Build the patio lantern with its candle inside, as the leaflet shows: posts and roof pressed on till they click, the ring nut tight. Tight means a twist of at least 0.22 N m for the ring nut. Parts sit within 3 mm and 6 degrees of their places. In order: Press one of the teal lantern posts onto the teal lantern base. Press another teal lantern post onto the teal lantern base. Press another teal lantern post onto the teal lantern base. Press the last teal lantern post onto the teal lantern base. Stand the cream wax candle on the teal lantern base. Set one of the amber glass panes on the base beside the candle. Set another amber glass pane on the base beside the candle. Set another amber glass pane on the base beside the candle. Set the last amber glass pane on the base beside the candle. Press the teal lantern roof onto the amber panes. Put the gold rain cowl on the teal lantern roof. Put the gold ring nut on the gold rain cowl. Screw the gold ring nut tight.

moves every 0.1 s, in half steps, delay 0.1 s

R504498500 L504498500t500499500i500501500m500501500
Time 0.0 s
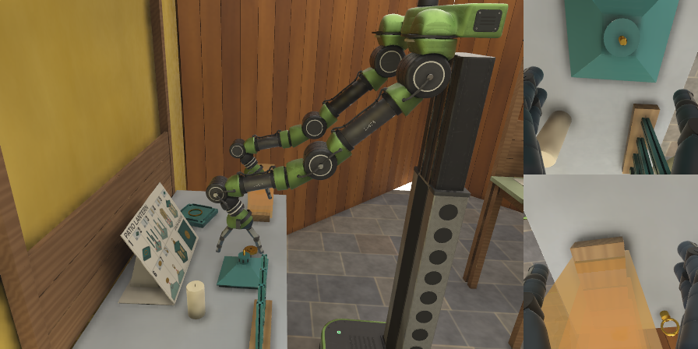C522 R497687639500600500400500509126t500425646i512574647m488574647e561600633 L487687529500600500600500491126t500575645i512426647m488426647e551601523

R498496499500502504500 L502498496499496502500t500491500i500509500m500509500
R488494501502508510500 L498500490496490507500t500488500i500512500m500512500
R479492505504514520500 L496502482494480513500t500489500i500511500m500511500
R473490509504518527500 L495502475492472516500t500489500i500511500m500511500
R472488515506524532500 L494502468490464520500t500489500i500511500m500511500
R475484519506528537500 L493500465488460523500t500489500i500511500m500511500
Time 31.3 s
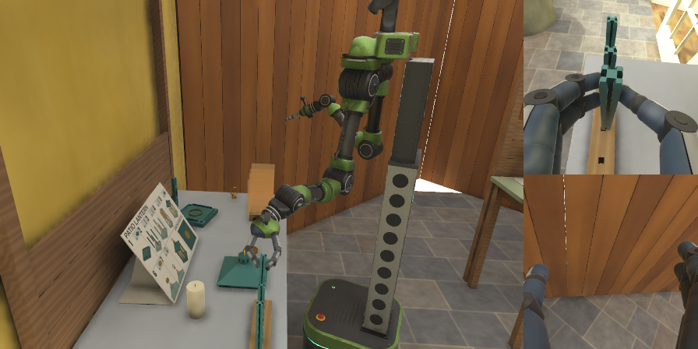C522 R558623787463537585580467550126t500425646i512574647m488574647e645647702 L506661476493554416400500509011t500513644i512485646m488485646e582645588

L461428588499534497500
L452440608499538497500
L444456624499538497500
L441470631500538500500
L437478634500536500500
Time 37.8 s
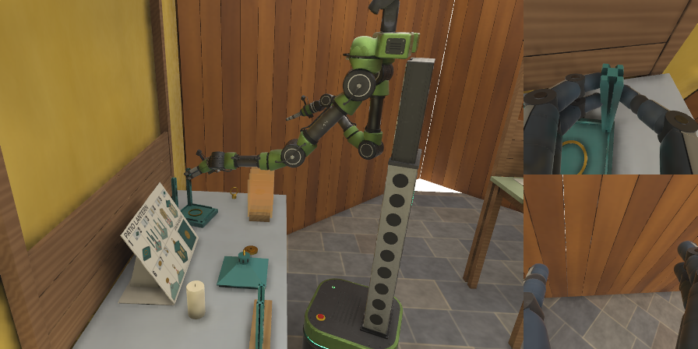C522 R558623788463537585580467550126t500425646i512574647m488574647e645647702 L418675671418552525530503595011t500514644i512486646m488486645e539627619

Lt500467479i500527486m500526487
hold
L504518497t500475486i500521491m500520491
L504512497t500491497i500508498m500508498
L504504497t500501501i500501500m500501500
L504500497t500502501i500499500m500499500
L505492498t500503500i500497500m500497500
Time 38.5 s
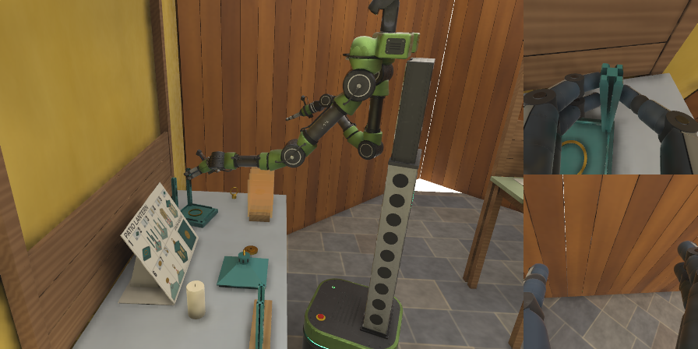C522 R558623788463537585580467550126t500425646i512574647m488574647e645647702 L418676671419553524530503595014t500516645i512484647m488485646e540628619

L516472495t500504499i500496499m500496499
L532452489500498500500t500513500i500488500m500488500
L554432478502492501500
L569420465502486501500
L579420441503478504500
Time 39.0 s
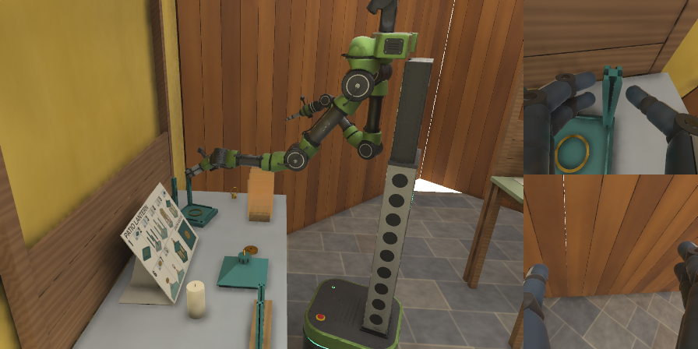C522 R558623788463537585580467550126t500425646i512574647m488574647e645647702 L423669669419553523528502596037t500528645i512473646m488474646e549634617

L582428416503470504500
L581444393504464502500
L576458379504462502500
L572470370502462501500
L566480363502462501500t500500501m500499501
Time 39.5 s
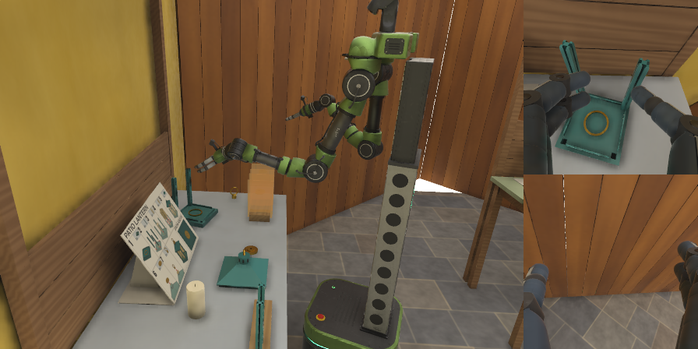C522 R558623788463537585580467550126t500425646i512574647m488574647e645647702 L438657651415552507508501600041t500530645i512471646m488472646e569643611

L564486360502464501500
L562490359500464500500
L560492358500464500500
L559494360500464500500
L558496357500464500500
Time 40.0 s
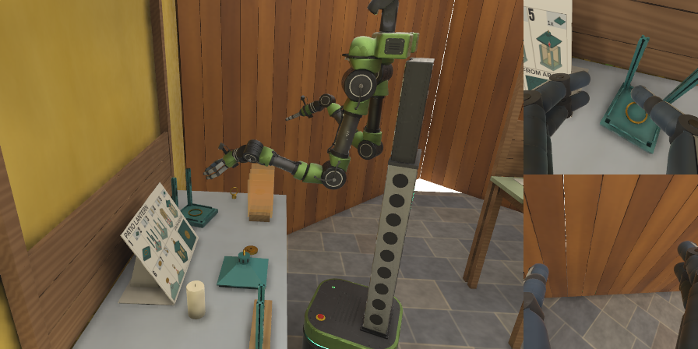C522 R558623788463537585580467550126t500425646i512574647m488574647e645647702 L450654623416552487484500599042t500530646i512471646m488471647e584646606

L559498360500464500500
L558498357500464500500
L559498360500462500500
L557498359500462500500
L557498359498462499500
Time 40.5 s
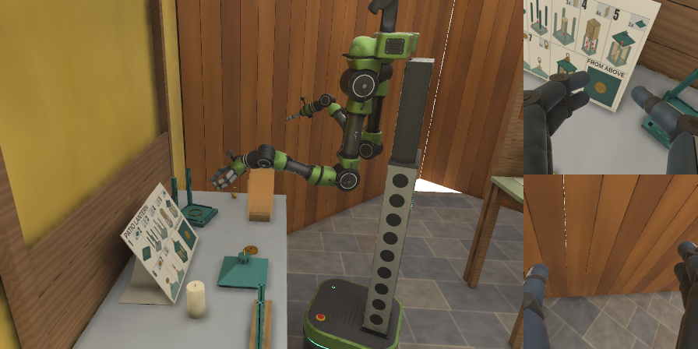C522 R558623788463537585580467550126t500425646i512574647m488574647e645647702 L461654594421553468461499592042t500530646i512471646m488471647e595647605

L557500359498464499500
L557498359498464499500
L560498358500464500500
L560498358500462500500
L560498358500462500500
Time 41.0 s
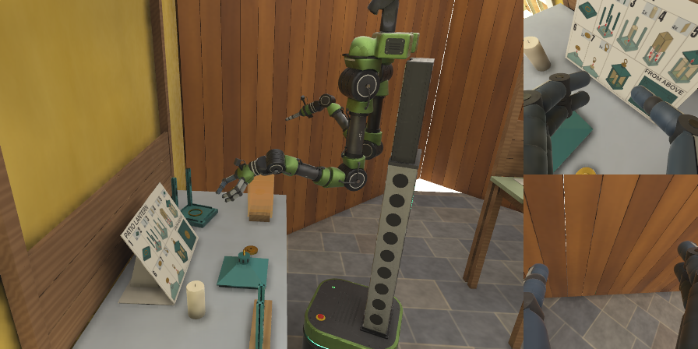C522 R558623788463537585580467550126t500425646i512574647m488574647e645647702 L471654566432553450441499580042t500530646i512471646m488471647e599647607

L559500360498462499500
L559500360498462499500
L559500360498462499500
L560500358500464500500
L560498358500464500500
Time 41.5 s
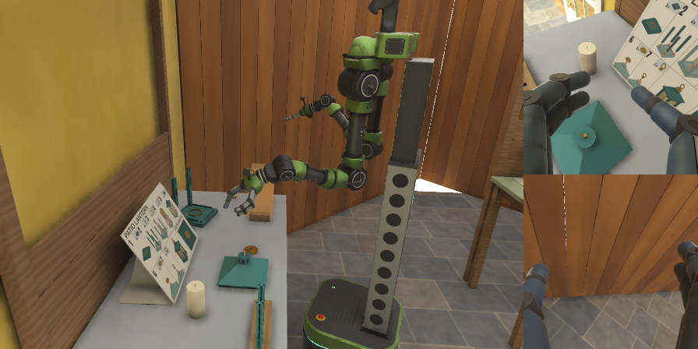C522 R558623788463537585580467550126t500425646i512574647m488574647e645647702 L483654538446553434422500563042t500530646i512471646m488471647e597647607

L560500358500464500500
L560502358500462500500
L558504357500462500500
L558506357501462498500
L556508358501464498500
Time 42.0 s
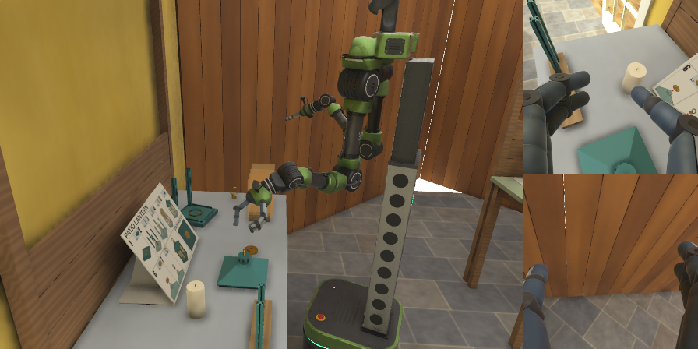C522 R558623788463537585580467550126t500425646i512574647m488574647e645647702 L494655510464553424410499543042t500530646i512471646m488471647e591647601

L554512357500464500500
L551520358500462500500
L546530360500462500500
L536538370501466498500
L526546386501470498500
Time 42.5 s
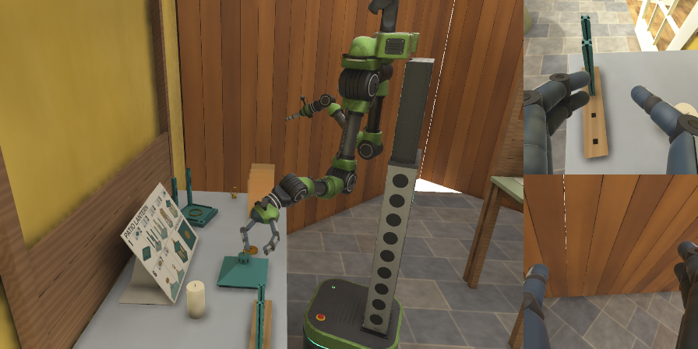C522 R558623787463537585580467550126t500425646i512574647m488574647e645647702 L504659482484554418402499519042t500530646i512471646m488471647e583645589

L516546410500478500500
L509542433500484500500
L504528462
hold
hold
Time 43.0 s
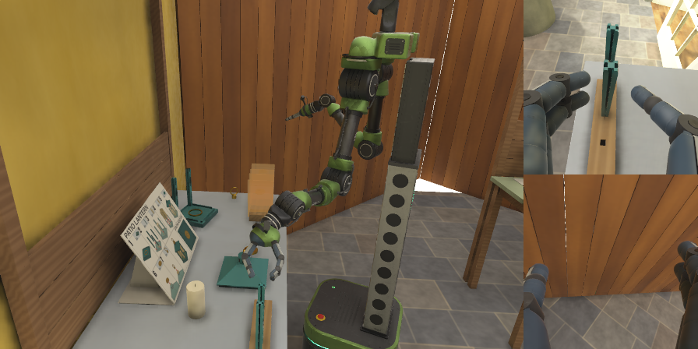C522 R558623787463537585580467550126t500425646i512574647m488574647e645647702 L507667466495555416400500506042t500530646i512471646m488471647e578642581

hold
hold
hold
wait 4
L503512490t500494500i500505500m500506500
L501524476
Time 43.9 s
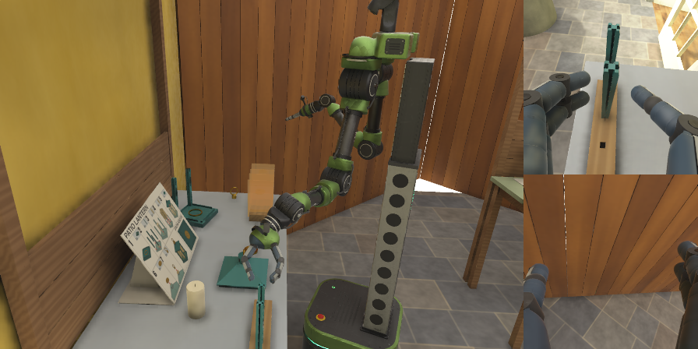C522 R558623787463537585580467550126t500425646i512574647m488574647e645647702 L506668466495555416400500506040t500529646i512472646m488472647e578642581

L500536464t500494500i500505500m500506500
L501540458t500494500i500505500m500506500
L500534464t500494500i500505500m500506500
L502524474t500494500i500505500m500506500
Lt500494500i500505500m500506500
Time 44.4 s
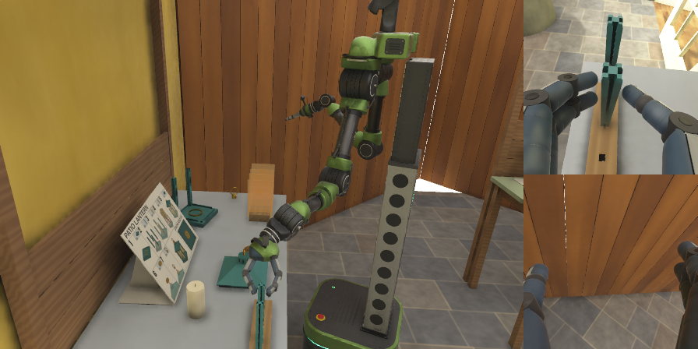C522 R558623787463537585580467550126t500425646i512574647m488574647e645647702 L506675459495555416400500506021t500519646i512480646m488481647e575640576

Lt500494500i500505500m500506500
Lt500494499i500505500m500506499
Lt500499499i500505500m500501499
Lt500491496i500505498m500507497
Lt500478489i500515494m500518493
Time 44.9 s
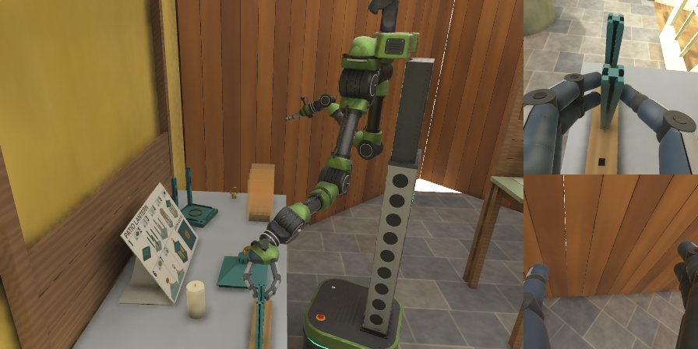C522 R558623787463537585580467550126t500425646i512574647m488574647e645647702 L506675458495555416400500506014t500516646i512484647m488484647e575640575

Lt500466480i500524488m500527487
L502496501t500465478i500527486m500530485
L502490501t500467479
L502482501
L502468501
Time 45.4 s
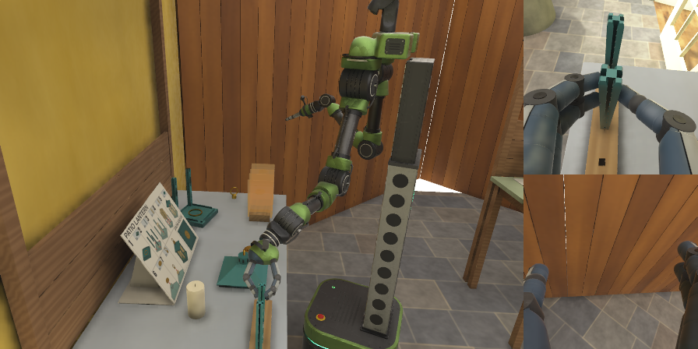C522 R558623787463537585580467550126t500425646i512574647m488574647e645647702 L506675458495555416400500506011t500513644i512485646m488484647e575640575

L504456502
L504448502
L504448502
L504460502
hold
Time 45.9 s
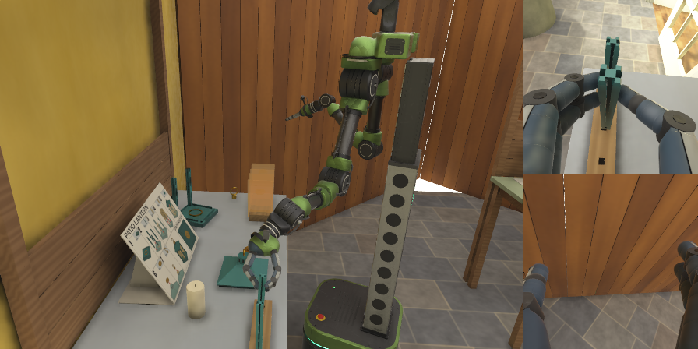C522 R558623787463537585580467550126t500425646i512574647m488574647e645647702 L506667458495555416400500506011t500512644i512484646m488484647e575640575

hold
hold
Lt500468480i500528485m500530484
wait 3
L501474507498506499500
L496452516498512499500
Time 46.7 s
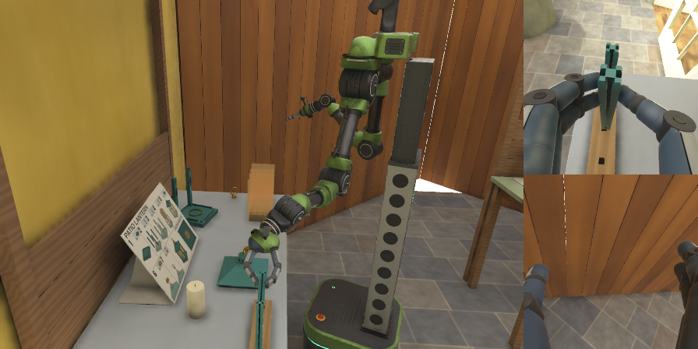C522 R558623787463537585580467550126t500425646i512574647m488574647e645647702 L506665458495555416400500506011t500513644i512485646m488485647e575640575

L487432540499522497500
L476428566499532497500
L465436597499540497500
L454448618499544497500
L449464633501544498500
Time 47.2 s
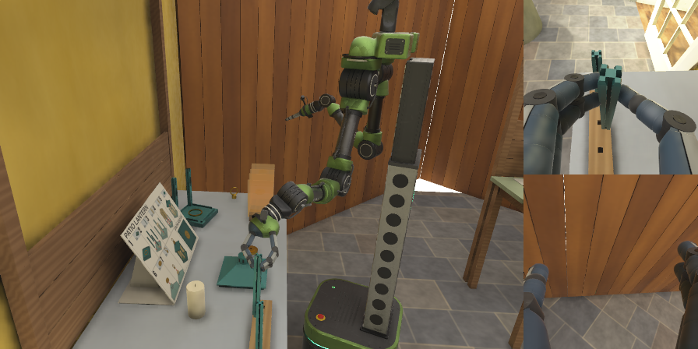C522 R558623787463537585580467550126t500425646i512574647m488574647e645647702 L501654469481554418403502524011t500513644i512485646m488485647e578642581

L443474639500542500500
L444484642500540500500
L443490644500540500500
L445494645500540500500
L445496645500540500500
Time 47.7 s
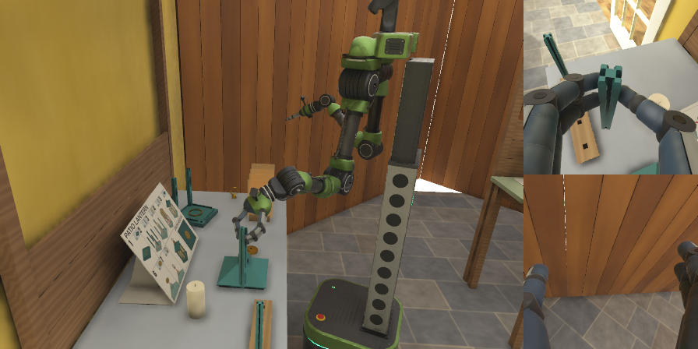C522 R558623787463537585580467550126t500425646i512574647m488574647e645647702 L490650496460554426413503549011t500513644i512485646m488485647e582645591

L446498643502538501500t500469481
L446498643502538501500
L446498643502538501500
L446498643500540500500
L446500643500540500500
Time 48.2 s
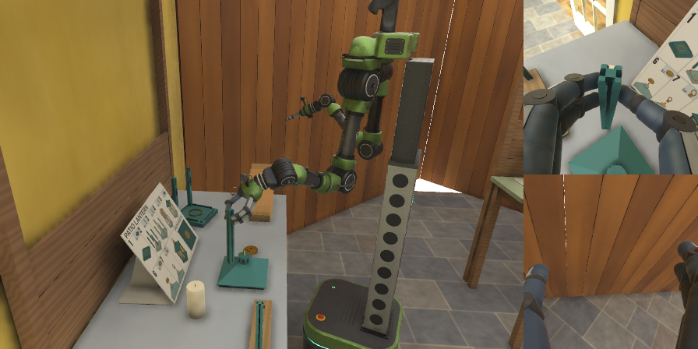C522 R558623787463537585580467550126t500425646i512574647m488574647e645647702 L478650524442555439428503570011t500513644i512485646m488485647e587646598

L447500641500540500500
L446500643502538501500
L447500641502538501500
L447498641502538501500
L447500641500540500500i500529484
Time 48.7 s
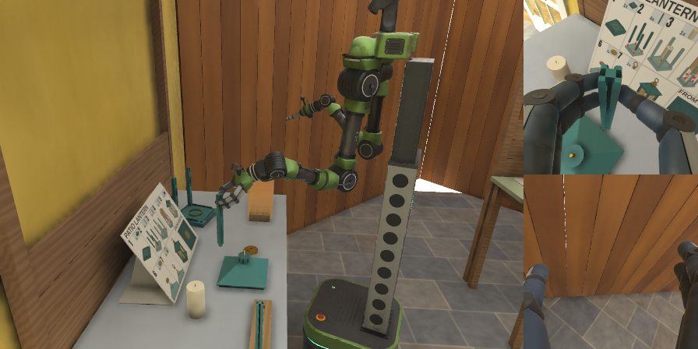C522 R558623788463537585580467550126t500425646i512574647m488574647e645647702 L467650552429555456449503586011t500513644i512485646m488485647e588647601

L446500643500540500500
L448500644500540500500
L449502642502538501500
L449502642502540501500
L449504642502540501500
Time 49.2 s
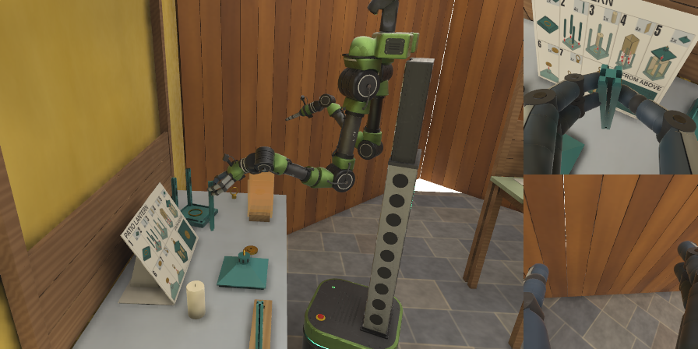C522 R558623788463537585580467550126t500425646i512574647m488574647e645647702 L456651581420555475472503596011t500513644i512485646m488485647e583646602

L449506642500540500500
L449510642500540500500
L450514640500542500500
L451524639502544501500
L453536633502546501500
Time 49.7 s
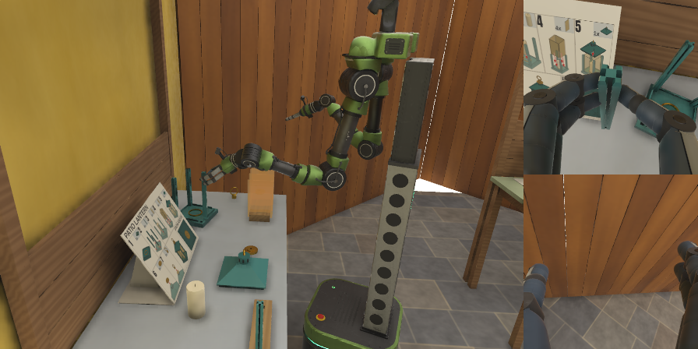C522 R558623788463537585580467550126t500425646i512574647m488574647e645647702 L445653609416555498499503600011t500513644i512485646m488485647e574645603

L461554613502544501500
L470568586500540500500
L482572554500530500500t500469482m500531484
L492566530500520500500
L498544513
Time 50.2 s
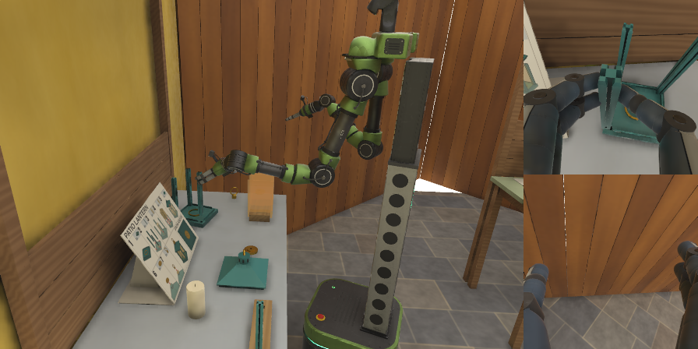C522 R558623788463537585580467550126t500425646i512574647m488574647e645647702 L438665629419555519525503597011t500513644i512485646m488485647e565642604

L503524504500506500500
hold
hold
hold
hold
